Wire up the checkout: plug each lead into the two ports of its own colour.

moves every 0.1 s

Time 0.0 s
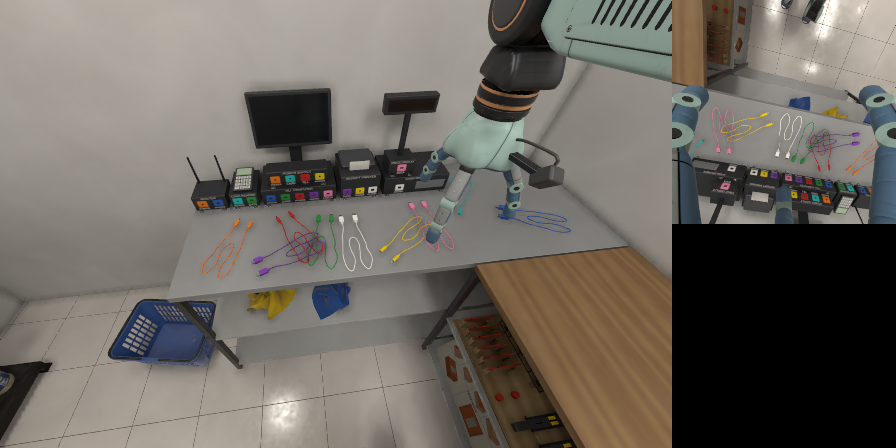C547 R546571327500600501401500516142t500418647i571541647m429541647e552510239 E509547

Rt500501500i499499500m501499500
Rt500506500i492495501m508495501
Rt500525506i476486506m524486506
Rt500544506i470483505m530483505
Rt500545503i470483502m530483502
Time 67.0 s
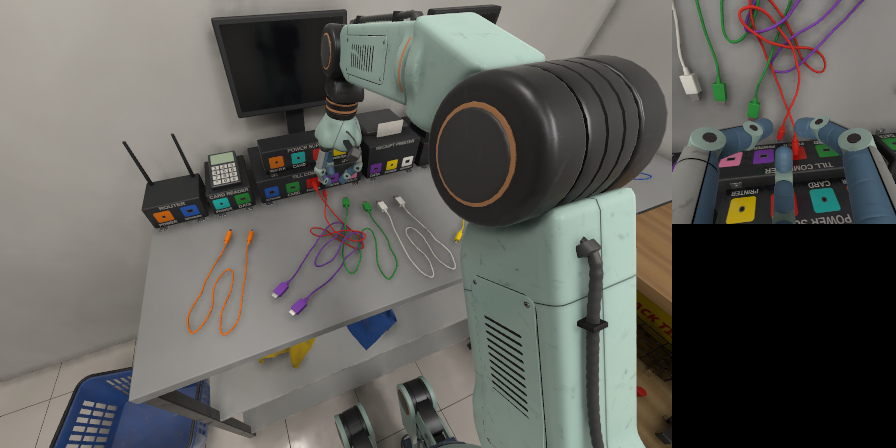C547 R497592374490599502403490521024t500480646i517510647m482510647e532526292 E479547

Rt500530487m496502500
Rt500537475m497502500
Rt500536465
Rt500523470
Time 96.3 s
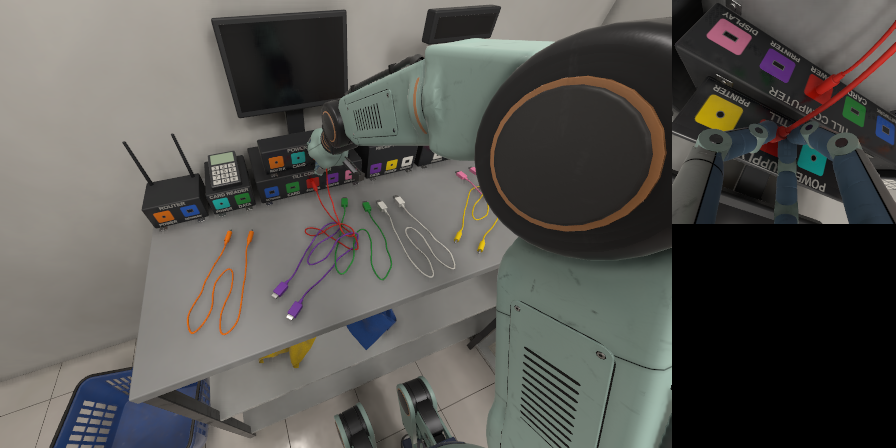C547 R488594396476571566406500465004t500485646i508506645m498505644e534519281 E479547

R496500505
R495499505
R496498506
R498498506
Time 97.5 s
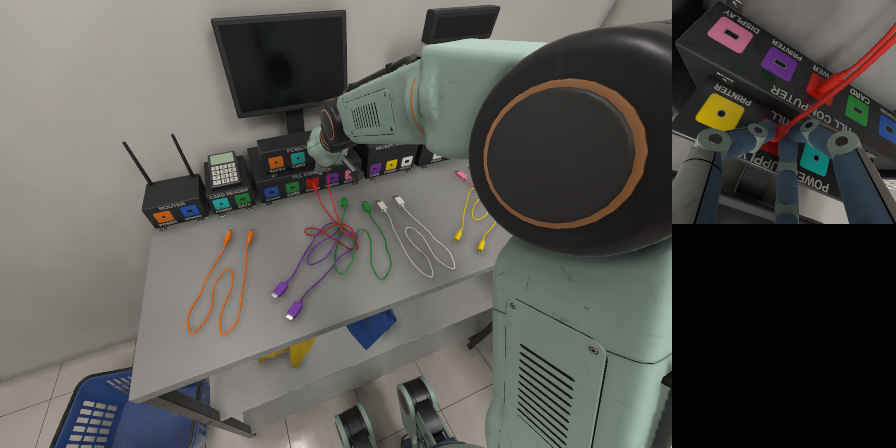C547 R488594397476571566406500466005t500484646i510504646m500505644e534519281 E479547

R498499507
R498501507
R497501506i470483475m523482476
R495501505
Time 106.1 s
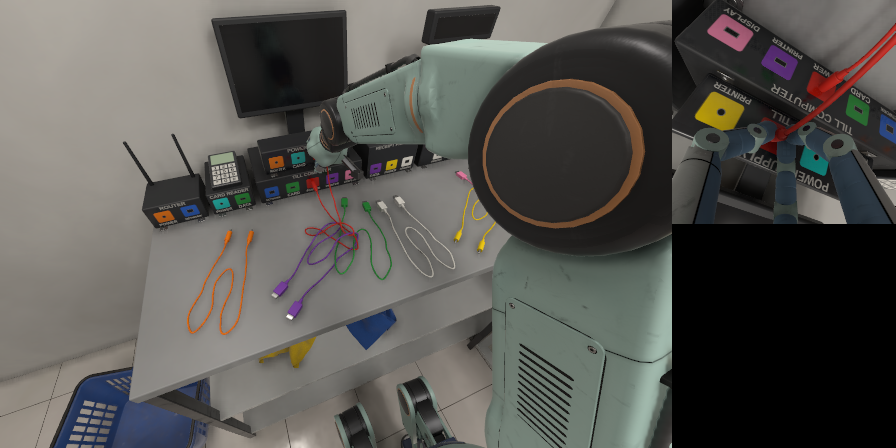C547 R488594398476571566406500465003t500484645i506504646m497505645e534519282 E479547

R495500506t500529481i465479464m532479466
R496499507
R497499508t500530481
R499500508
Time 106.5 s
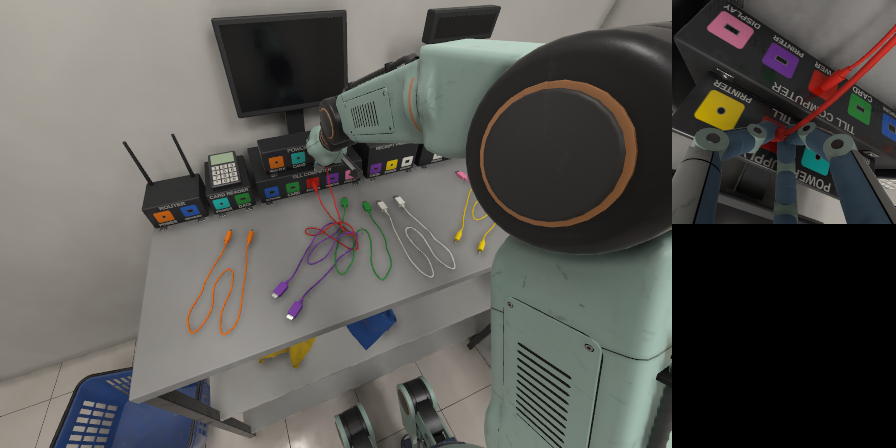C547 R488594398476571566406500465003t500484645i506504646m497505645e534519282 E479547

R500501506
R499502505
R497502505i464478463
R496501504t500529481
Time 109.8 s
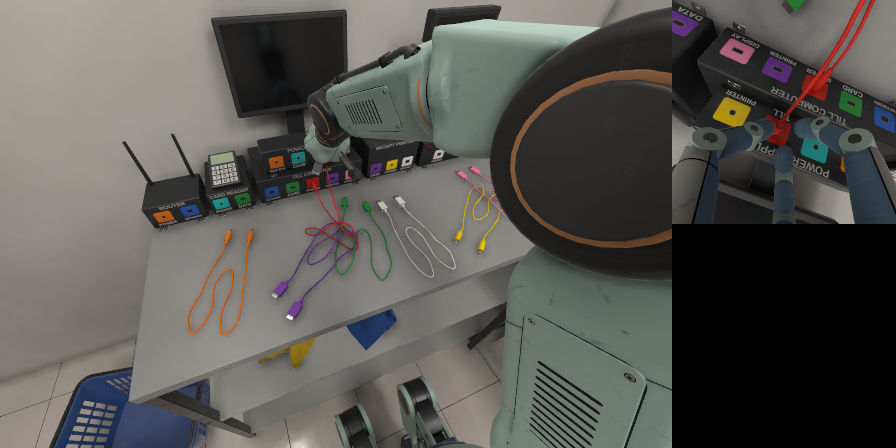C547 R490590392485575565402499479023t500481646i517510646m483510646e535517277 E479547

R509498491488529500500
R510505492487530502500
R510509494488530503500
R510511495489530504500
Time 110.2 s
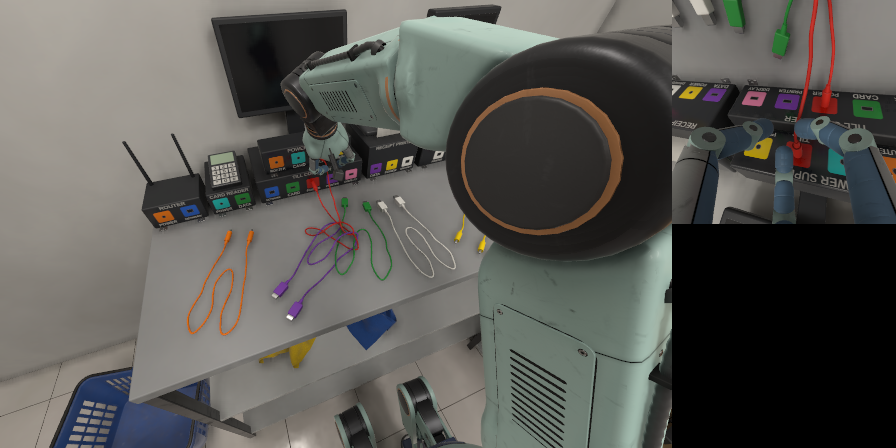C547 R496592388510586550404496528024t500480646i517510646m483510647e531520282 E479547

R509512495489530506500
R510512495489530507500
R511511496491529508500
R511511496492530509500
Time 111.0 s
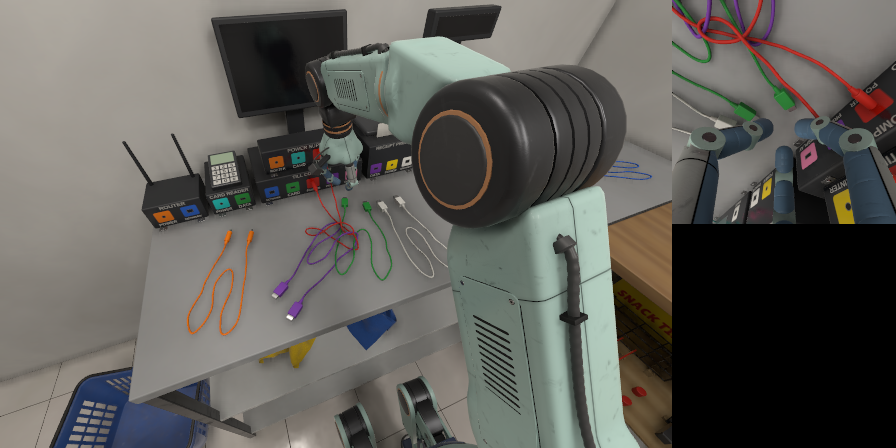C547 R504602382510598515464490593024t500480646i517510646m483510647e529528293 E479547

R509513496498528511500
R507513496499524510500
R505513497500519508500
R503512499501511505500
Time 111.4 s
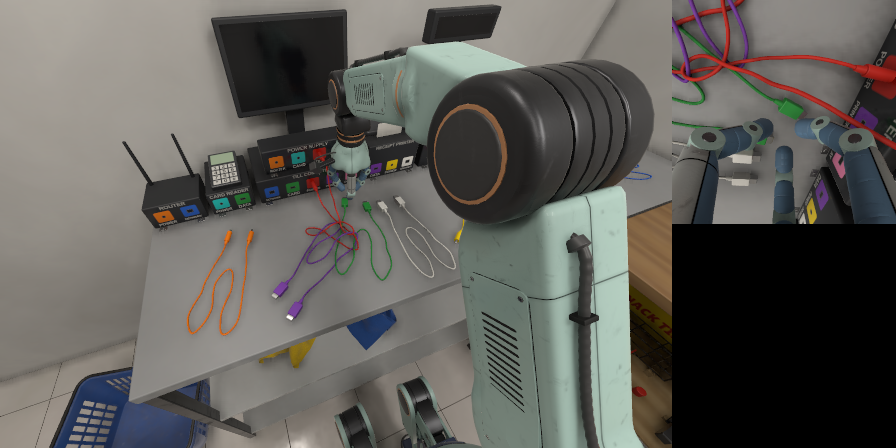C547 R507608381501599512498488599024t500480646i517510646m483510647e532527293 E479547

R502511499501505502500
R501507499
R500502500
hold
hold
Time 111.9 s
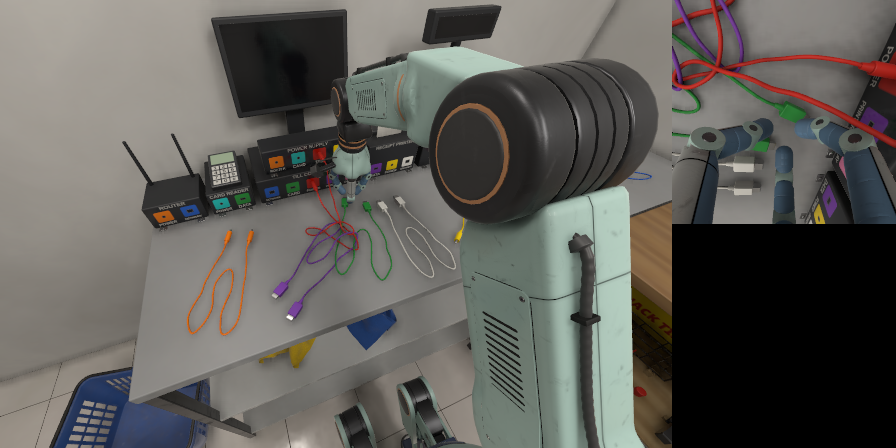C547 R507611381500599513501487599024t500480646i517510646m483510647e532527293 E479547

Rt500509500i504502500m496502500
Rt500530487
Rt500536475m496502500
Rt500535465
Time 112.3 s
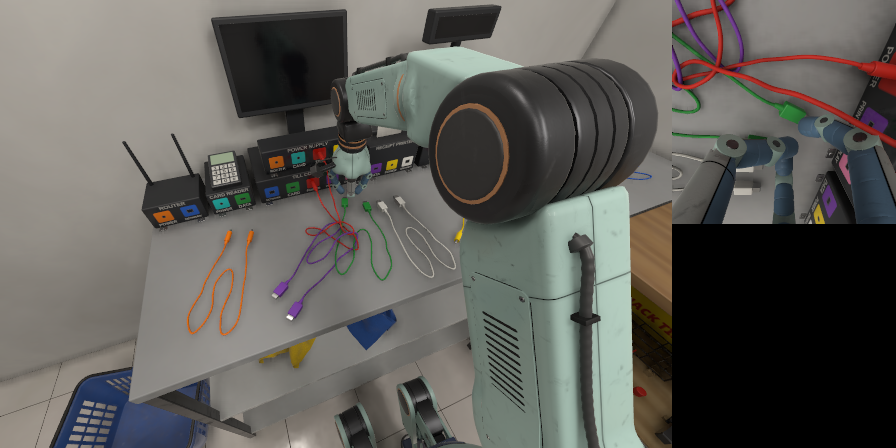C547 R507610381500599513500487599023t500512629i521512646m479512646e532527293 E479547

Rt500523470
hold
Rt500504489
hold
hold
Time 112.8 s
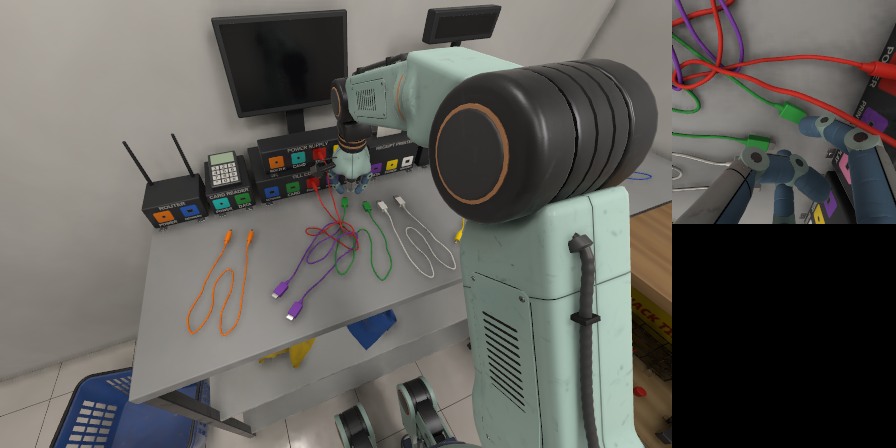C547 R507610381500599513500487599035t500528602i521512646m479512647e532527293 E479547

Rt500500498i499499500m502499500
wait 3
Rt500500501
hold
Rt500500501
hold
hold
R498502495
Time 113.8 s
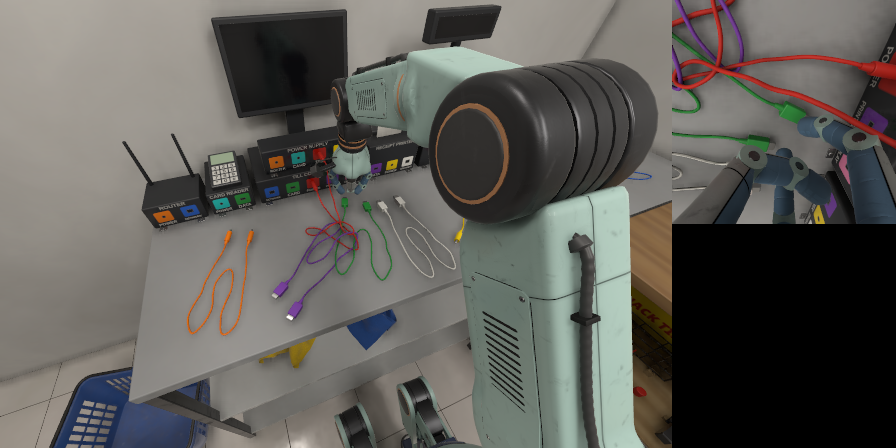C547 R507611381500599513500487599033t500529602i520512646m481511646e532527293 E479547

R495504489
R492505483
R491506480
R492506484
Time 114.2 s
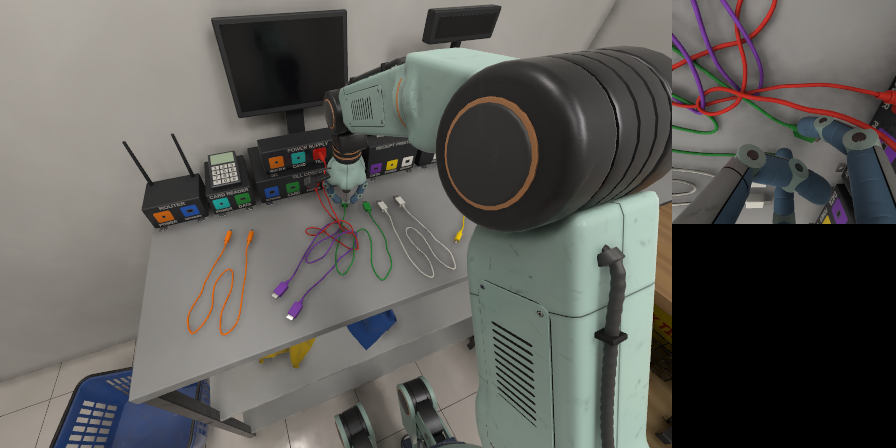C547 R504613374500599513501487599033t500529602i520512646m481511646e532524289 E479547

R495503490499500500500
R497502495
hold
R500500500
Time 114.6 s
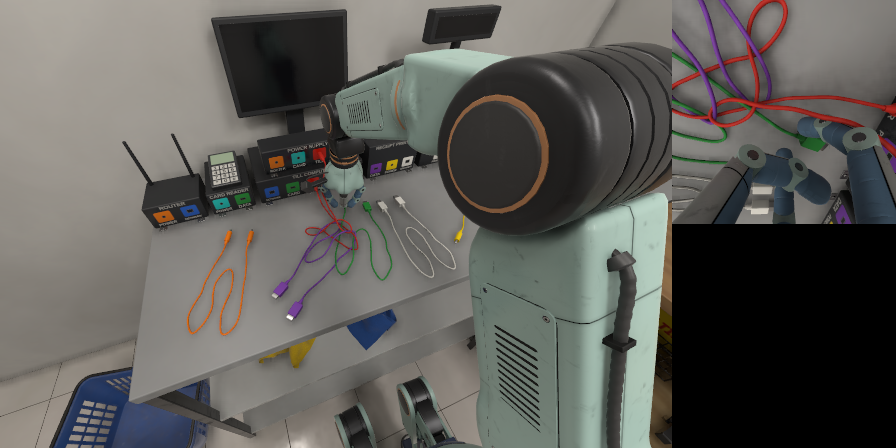C547 R503614372500599512501488599033t500528602i520512646m481511646e532523288 E479547

hold
hold
R500502500
R500504500
R500504500
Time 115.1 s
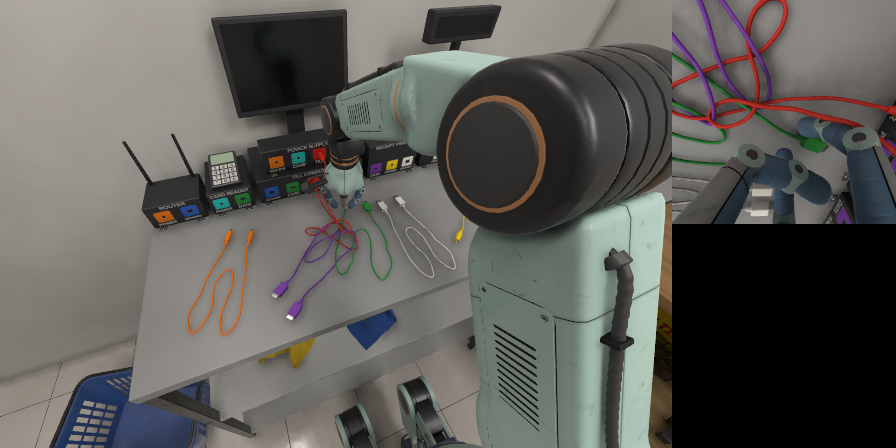C547 R503615372500599512501488599033t500529602i520512646m481511646e532523288 E479547

R500504500
R500505500
R500505500
R500505500
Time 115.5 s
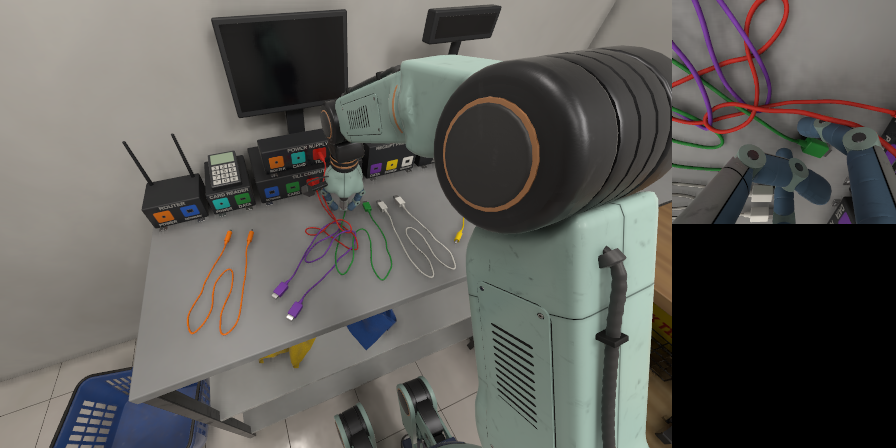C547 R503617372500599512501488599033t500529602i520512646m481511646e532524289 E479547

R500505500
R500505500
R500505500
R500505499
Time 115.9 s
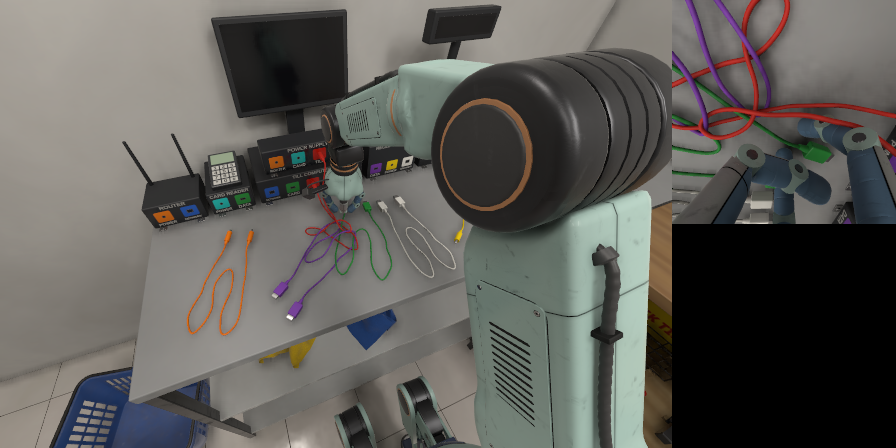C547 R503619372500599512501488599033t500529602i520512646m481511646e532524289 E479547

R500504499
R500504500
R500500500
Ri500499501m499500501
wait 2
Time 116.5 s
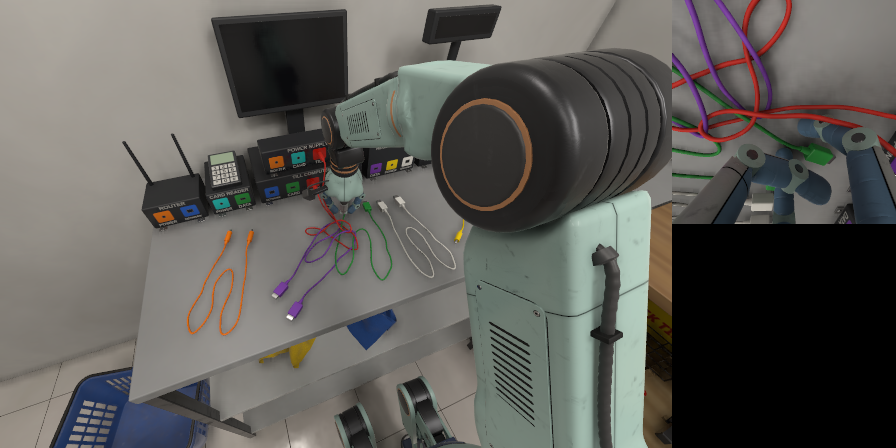C547 R503619372500599512501488599033t500529602i520512647m480511647e532524289 E479547

hold
Ri500498499m500500499
Ri501498499
hold
Ri501500500
hold
Ri500501500
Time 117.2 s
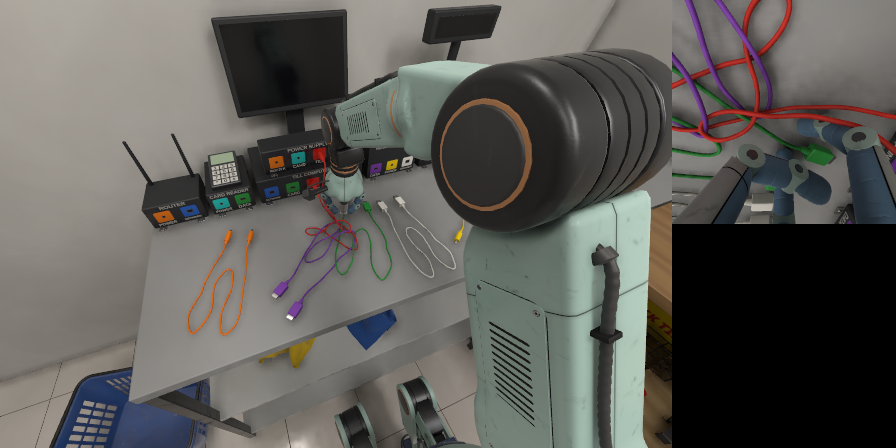C547 R503619372500599512501488599033t500529602i520511646m480511646e532524289 E479547

hold
hold
R501500502
R502500504
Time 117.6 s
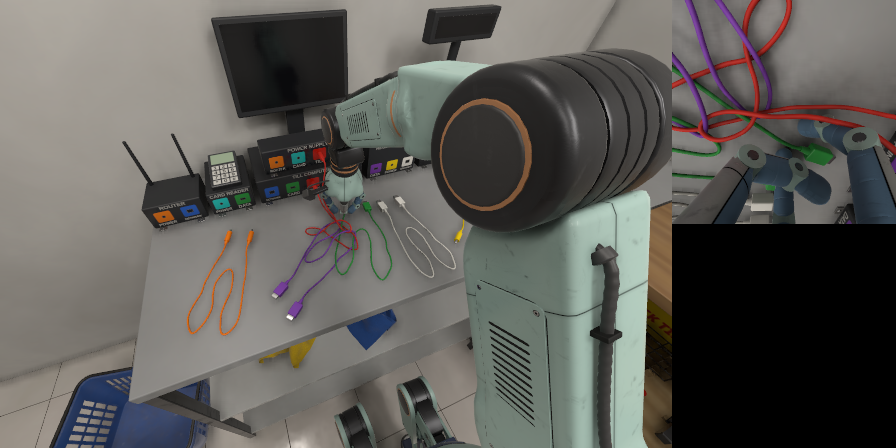C547 R503619372500599512501488599033t500529602i520512646m480511646e532524290 E479547

R503500508
R502500511
R502501513
R501500513
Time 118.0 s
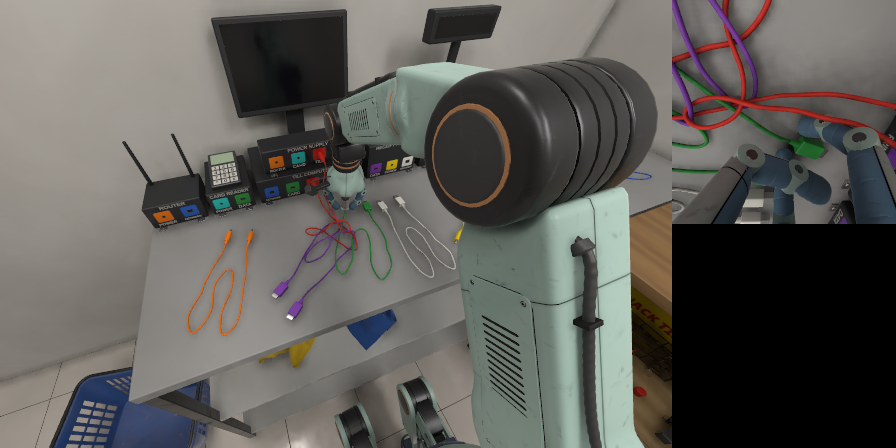C547 R504619376500599512500488599033t500529602i520511646m480511646e531526293 E479547

R500500511i500500501
R500500509
R500500506
hold
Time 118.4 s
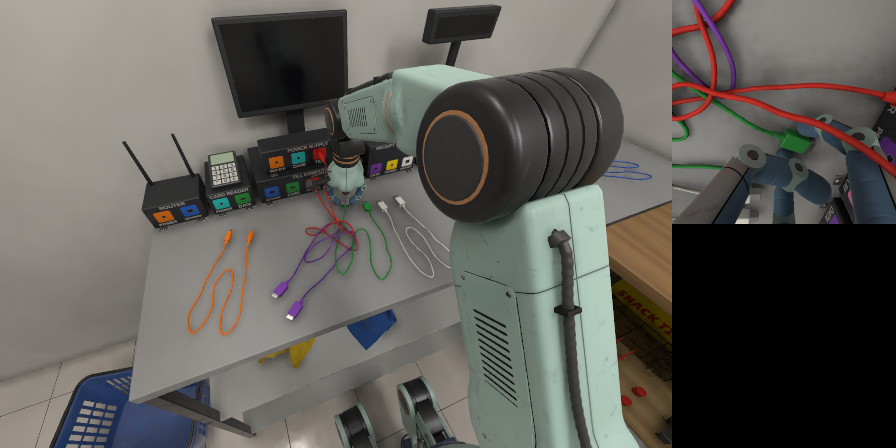C547 R504619380500599512500488599033t500529602i520511647m480511646e531529295 E479547

R500500499
R500500497i500501500
R500500496
R500500496
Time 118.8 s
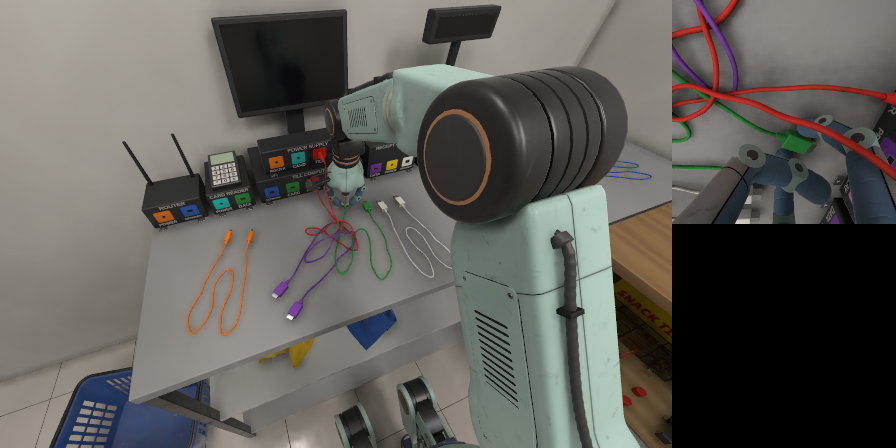C547 R504619379500599512500488599033t500528602i519512647m480511646e531528295 E479547

hold
hold
Ri497498500m503498501
Ri480488493m519489494
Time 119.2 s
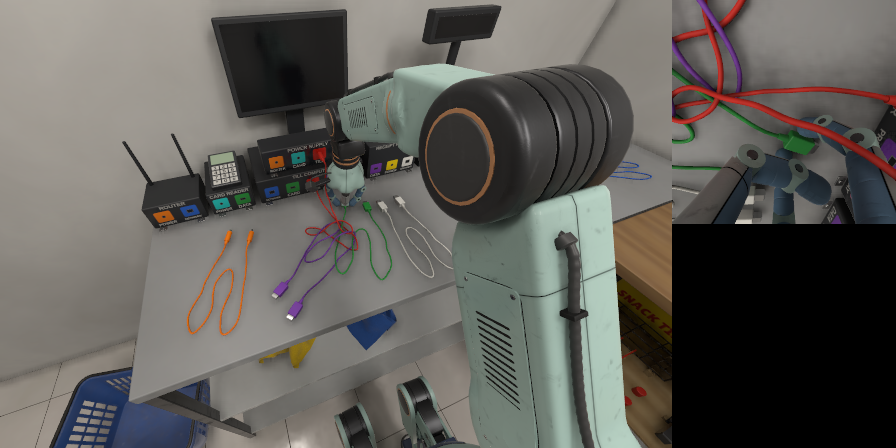C547 R504619379500599512500488599031t500529602i518511647m481510647e531528294 E479547

Ri479487491m520489492
Ri479487489m521488489
Ri475490484m525491485
Ri476494485m525494486
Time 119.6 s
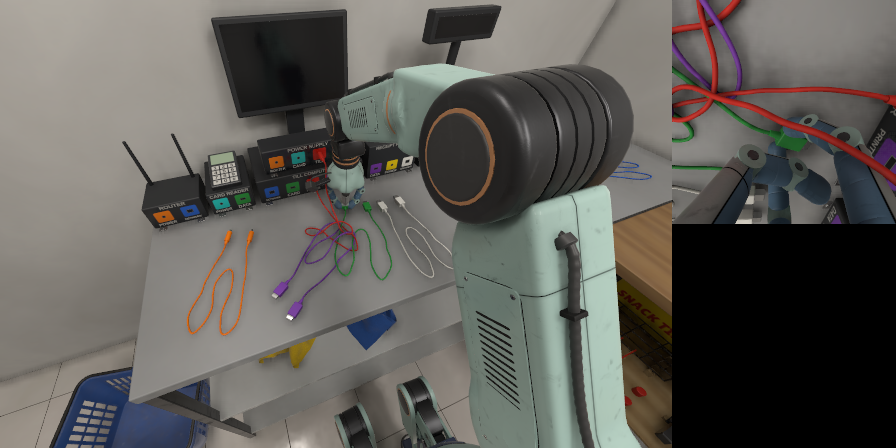C547 R504619379500599512500488599022t500528602i513499645m485500645e531528294 E479547

Ri476497486m525497487
Ri476498487
hold
hold
R500493500
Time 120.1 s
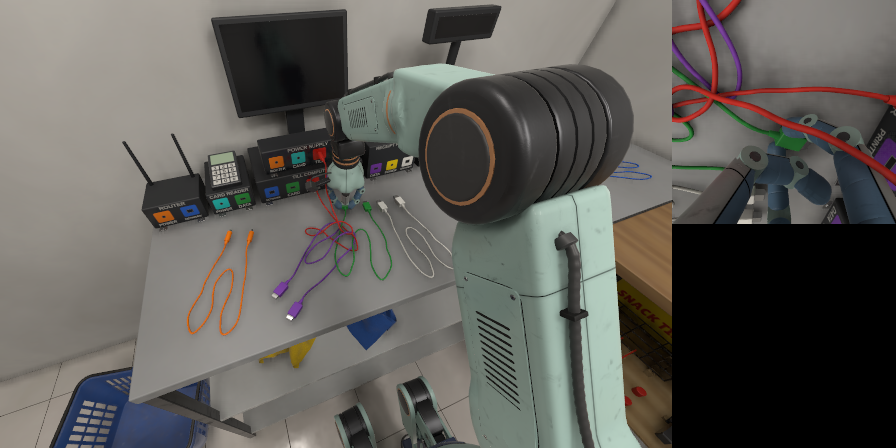C547 R504619379500599512500488599021t500529602i513499644m485500645e531528294 E479547

R498483499501499500500
R490470497502496500500
R480462493503491501500
R466467487504487501500
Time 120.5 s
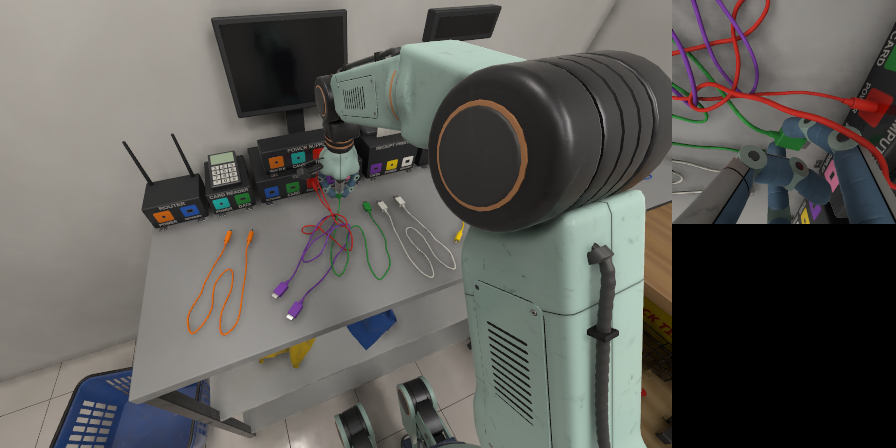C547 R498606376498599515491484598021t500529602i513499644m485500645e531525290 E479547

R456479483505486501500
R452501486506485501500
R456521492505486501500
R466525505503490501500
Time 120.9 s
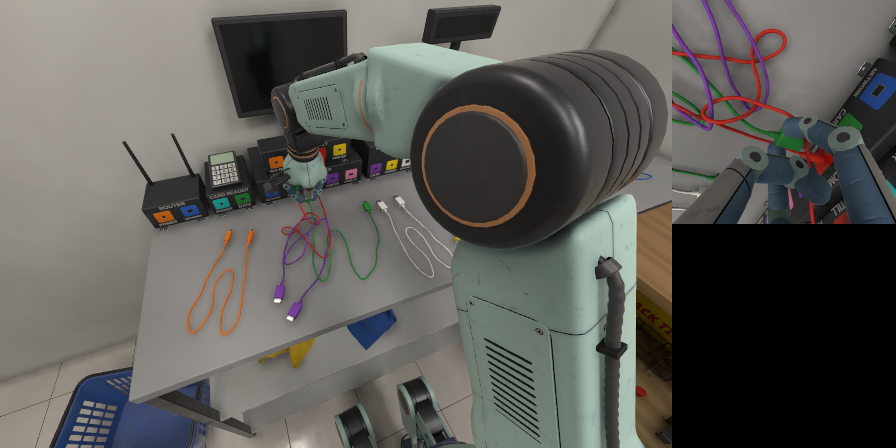C547 R479608372494597522472477593021t500528602i513500644m485500645e527524286 E479547

R477519516502495502500
R487512517501498501500
R493507513500499501500
R497503507
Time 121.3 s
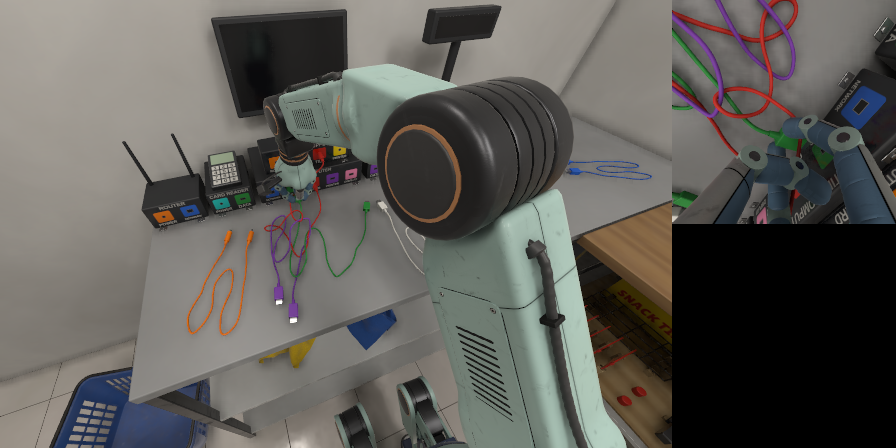C547 R473612378492597523469476592021t500529602i513500644m485500645e523529293 E479547

hold
hold
hold
R498500504501500500500
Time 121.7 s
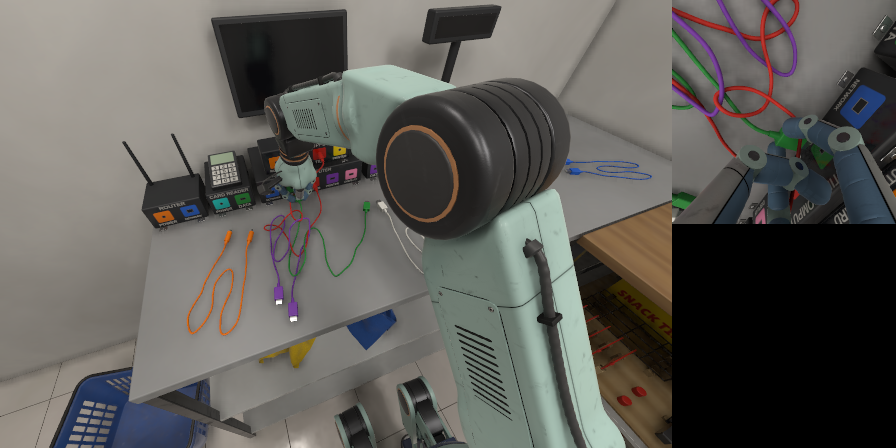C547 R473612379492597523469476592021t500528602i513500644m485500645e522530293 E479547

R495500508502499500500
R495501508
R497501506
R499500505
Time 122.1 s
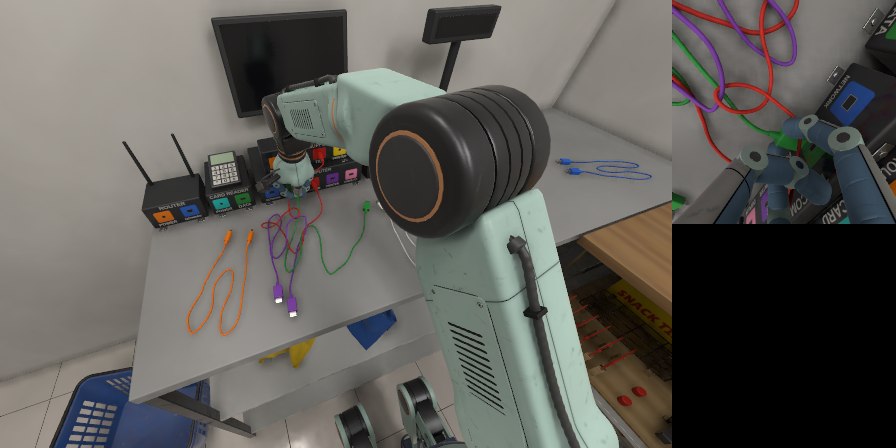C547 R472612382491597524468474591021t500529602i513500644m485500645e521531295 E479547

R498500505
R498500505
R498501504
R498500504501500501500
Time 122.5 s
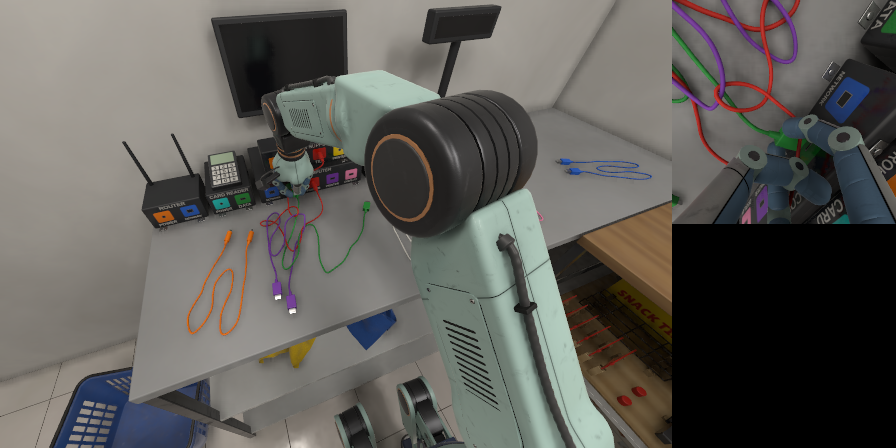C547 R471613384491597524468474591021t500529602i513500644m485500645e520533296 E479547

R498500505502500501500
R498500504503500501500
R498501504
R498500503502500501500
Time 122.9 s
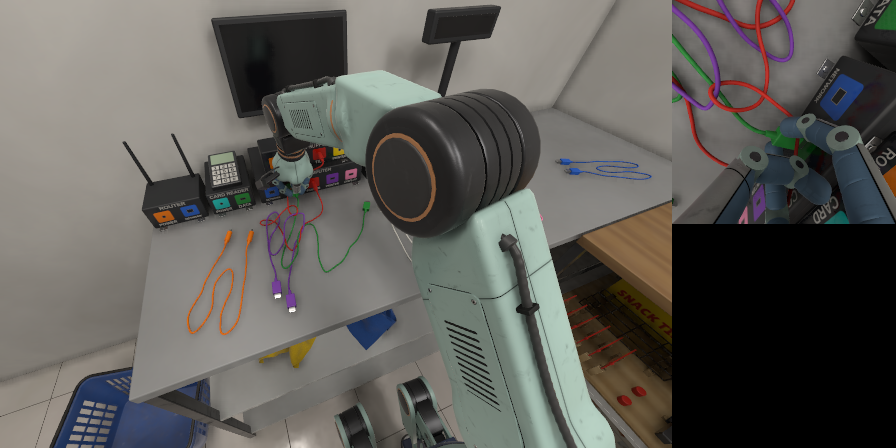C547 R471612385490596527469471591022t500528602i513497643m485497644e521532296 E479547

hold
hold
hold
R499500503
R499500504501500500500
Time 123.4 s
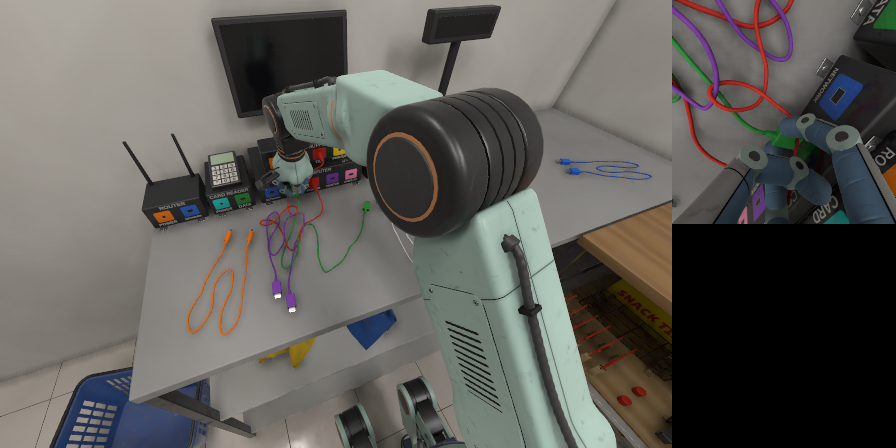C547 R470612385490595528469470590022t500529602i513497643m485497644e521532296 E479547

R498500504502500500500
R497500503502500501500
R498499503502500501500
R499499504
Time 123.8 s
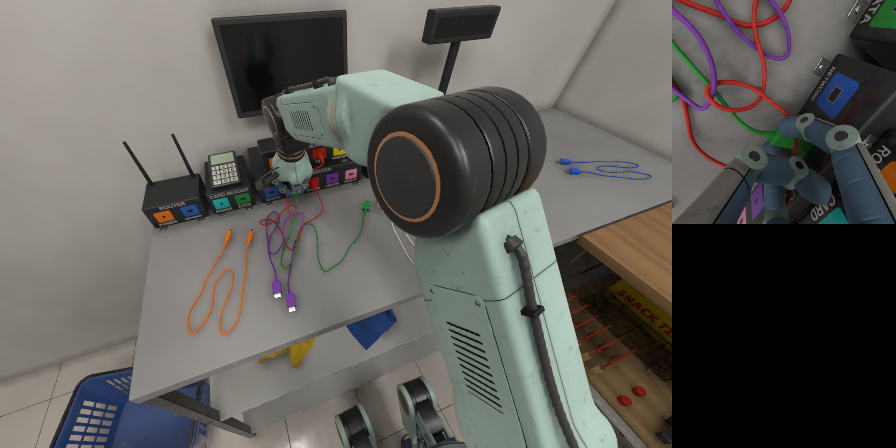C547 R470612386489595530470468590022t500528602i513496643m485495644e521532295 E479547

R500500505502499501500
R500502505
R499503504
R498504504501500500500
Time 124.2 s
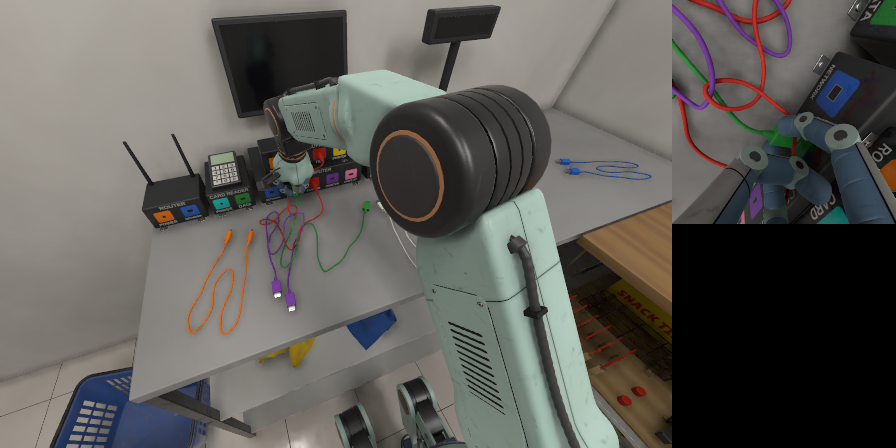C547 R470612386488594531469467589023t500529602i513494643m485494643e521531295 E479547

R497501504502500501500
R497499504502500501500
R497497505
R498497505502500500500
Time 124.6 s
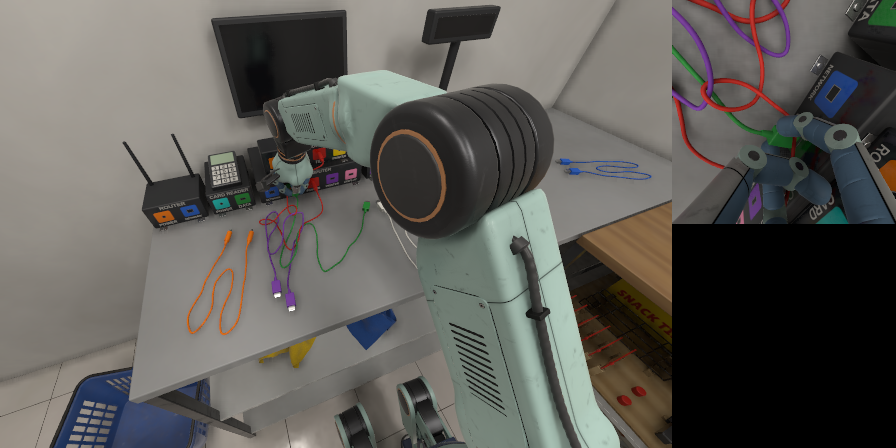C547 R470612386488594533470465589023t500529602i513494642m485493643e521531295 E479547

R499500506502500501500
R499502505502500501500
hold
R497502504
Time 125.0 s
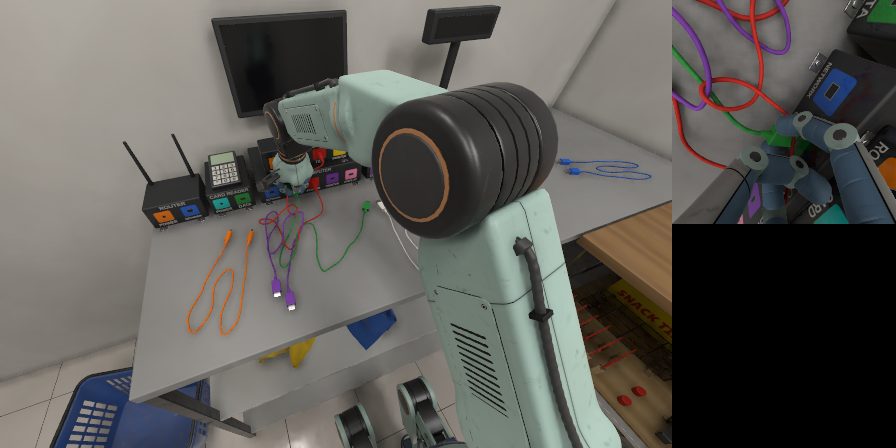C547 R470612387488593535470463588024t500528602i513493642m486493643e522531294 E479547

hold
R498501505
hold
hold
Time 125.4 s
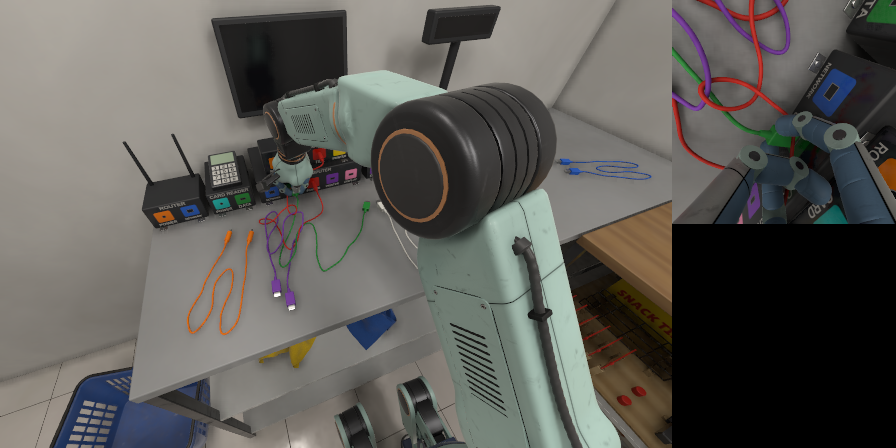C547 R470612387488593535470463588024t500529602i513493642m485492642e521531295 E479547

R498501504
R498502504
R499501505
R499499505
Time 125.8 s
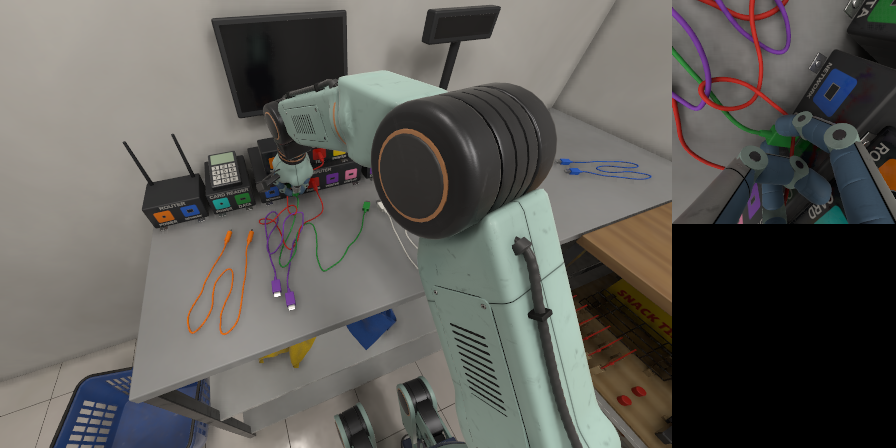C547 R470612387488593535470463588024t500528602i513493642m485492642e521531295 E479547

R500500505
R500503505501500501500
R499504505
R498504505
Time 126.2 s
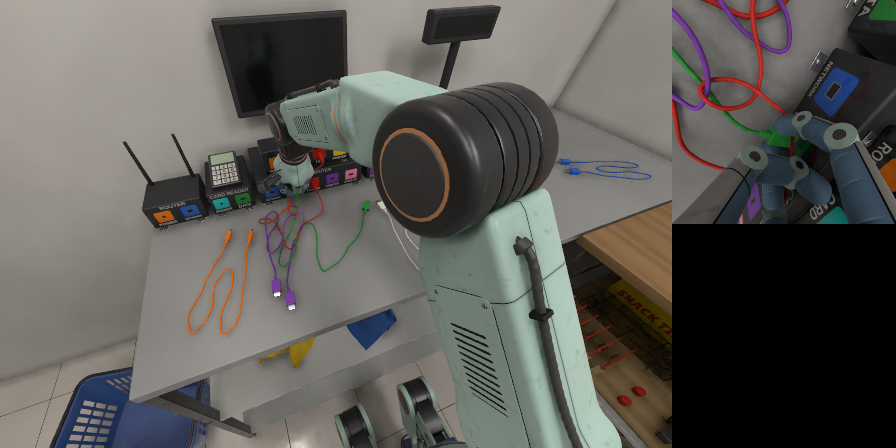C547 R470613387487593535470463588024t500529602i513492642m485493642e522531295 E479547

R497502505501500500500
R497499505502500500500
R497498505
R498498505501500501500
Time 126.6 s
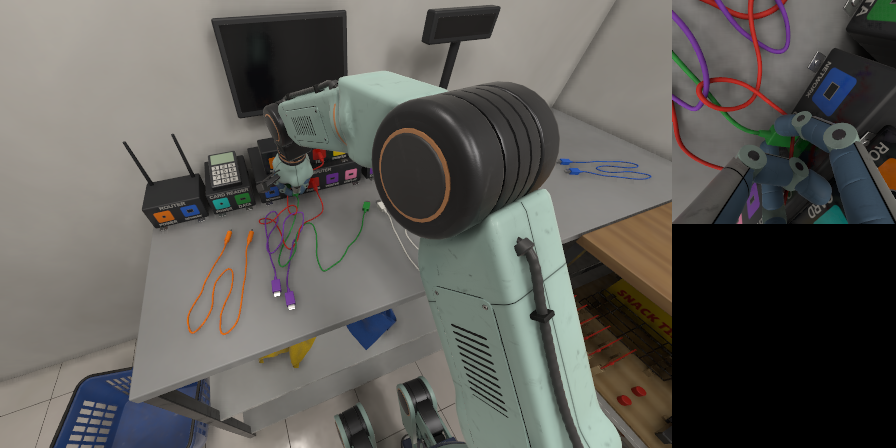C547 R470612387487592536470462587024t500529602i513492642m485492642e522530294 E479547

R499500506
R500502506
R499503505
R497502505
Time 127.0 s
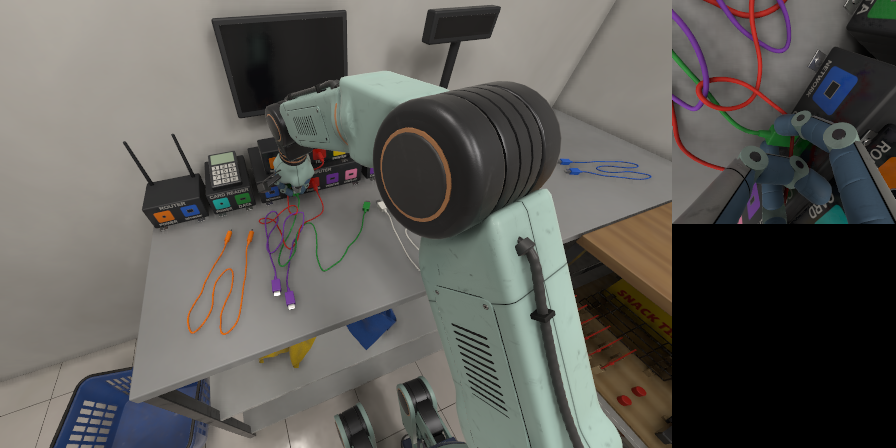C547 R470612387487592536470462587024t500529602i513492641m485492642e522530294 E479547

hold
R498501505
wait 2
R498501504
R497501504
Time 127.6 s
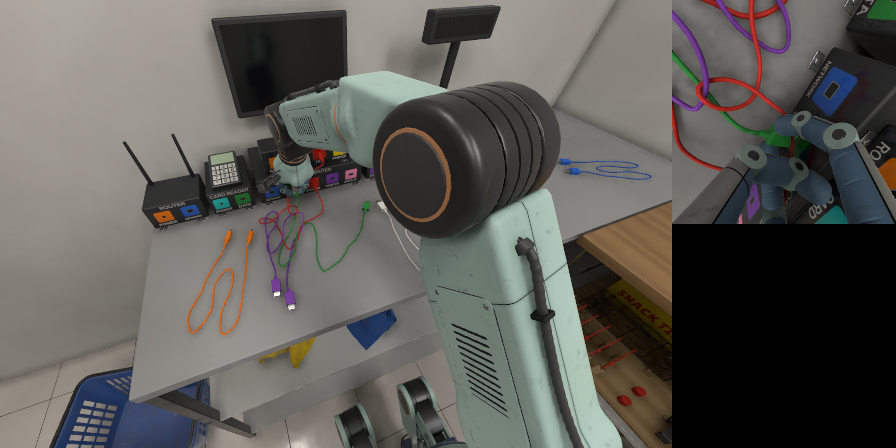C547 R470612387487592536470462587024t500529602i513492641m485492642e522530294 E479547

R497500504
R498499505
R499500506
R499502506
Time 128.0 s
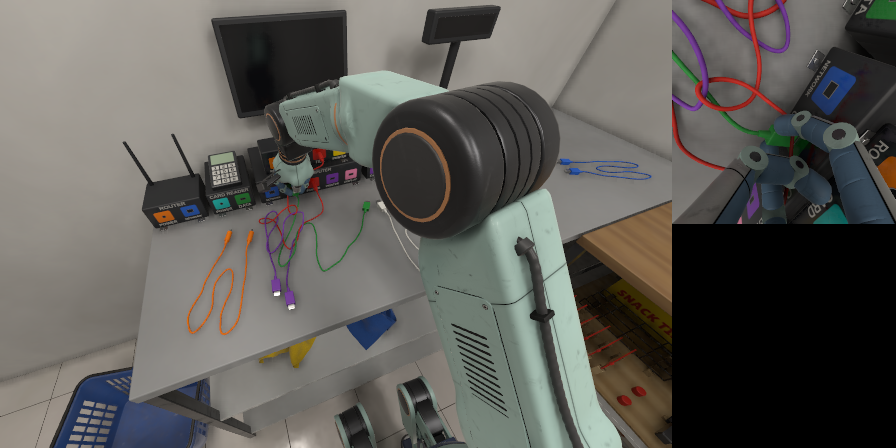C547 R470612388487592536470462587024t500529602i513491641m485492642e522530294 E479547

R498504505502500501500
R498504505
R497502505
R497500505
